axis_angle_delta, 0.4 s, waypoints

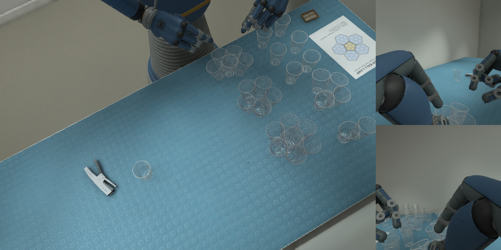R 506 32 192, 28 76 -59, 88 4 47, 9, tips 26 50 198, 29 99 200, 11 70 120, -19 65 106. L 521 207 196, 2 -67 -74, -82 42 -40, 8, tips 27 -50 198, 29 -99 200, 11 -70 119, -18 -65 106. Camera 1301 -192 1134, -43 3 -90, 32 94 -12

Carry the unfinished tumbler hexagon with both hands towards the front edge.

done
